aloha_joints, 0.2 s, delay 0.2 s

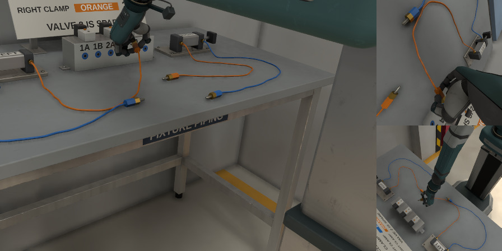R joints 9 62 100 -11 -91, 612 -121 71, 30 -66 -69, 40 75 -54, 2, tips 17 34 106, 18 59 107, 6 45 63. Torso joints 818. Camera -226 462 358, 66 -62 -43, -65 -76 9
[0.155, 1.078, 1.746, -0.192, -1.596, 0.02, 0.017, 0.034, 0.106, 0.018, 0.059, 0.107, 0.006, 0.045, 0.063, 0.818]

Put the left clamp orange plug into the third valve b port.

[0.245, 1.151, 1.545, 0.054, -1.945, 0.00, 0.018, 0.045, 0.101, 0.020, 0.048, 0.101, 0.006, 0.045, 0.063, 0.818]
